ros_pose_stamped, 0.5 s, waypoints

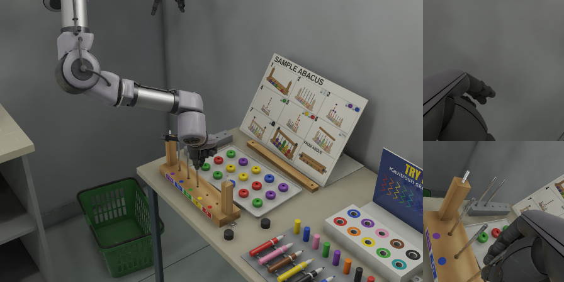R 284 -399 113, 1 2 -100, 57 82 2, 0, tips 16 40 125, 21 57 126, 5 47 118, -11 40 66, -27 37 59. L 425 337 315, 0 0 -100, -100 0 0, 96, tips 15 12 123, 26 -105 124, 5 -106 125, -16 -106 122, -40 -102 103. Base. Camera -143 -1648 1073, 29 78 -55, 93 -36 0
right_pose: {position: {x: 0.2840, y: -0.3989, z: 0.1134}, orientation: {x: 0.296, y: 0.955, z: 0.009, w: 0.003}}
right_gripper: {position: 0.0000}
right_thumb: {thumb_x: 0.0164, thumb_y: 0.0400, thumb_z: 0.1248}
right_index: {index_x: 0.0213, index_y: 0.0565, index_z: 0.1258}
right_middle: {middle_x: 0.0050, middle_y: 0.0468, middle_z: 0.1181}
right_ring: {ring_x: -0.0113, ring_y: 0.0400, ring_z: 0.0658}
right_little: {little_x: -0.0270, little_y: 0.0372, little_z: 0.0592}
left_pose: {position: {x: 0.4252, y: 0.3375, z: 0.3151}, orientation: {x: -0.707, y: 0.707, z: 0.000, w: 0.000}}
left_gripper: {position: 0.0960}
left_thumb: {thumb_x: 0.0150, thumb_y: 0.0120, thumb_z: 0.1231}
left_index: {index_x: 0.0259, index_y: -0.1054, index_z: 0.1244}
left_middle: {middle_x: 0.0050, middle_y: -0.1062, middle_z: 0.1253}
left_ring: {ring_x: -0.0161, ring_y: -0.1063, ring_z: 0.1217}
left_little: {little_x: -0.0397, little_y: -0.1020, little_z: 0.1032}
base: {forward: 0.0000, left: 0.0000, turn_left: 0.000}

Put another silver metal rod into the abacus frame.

right_pose: {position: {x: 0.2831, y: -0.4031, z: 0.0935}, orientation: {x: 0.296, y: 0.955, z: 0.009, w: 0.003}}
right_gripper: {position: 0.0009}
right_thumb: {thumb_x: 0.0176, thumb_y: 0.0456, thumb_z: 0.1231}
right_index: {index_x: 0.0213, index_y: 0.0519, index_z: 0.1236}
right_middle: {middle_x: 0.0050, middle_y: 0.0472, middle_z: 0.1188}
right_ring: {ring_x: -0.0113, ring_y: 0.0401, ring_z: 0.0655}
right_little: {little_x: -0.0271, little_y: 0.0375, little_z: 0.0586}
base: {forward: -0.0003, left: -0.0007, turn_left: 0.000}
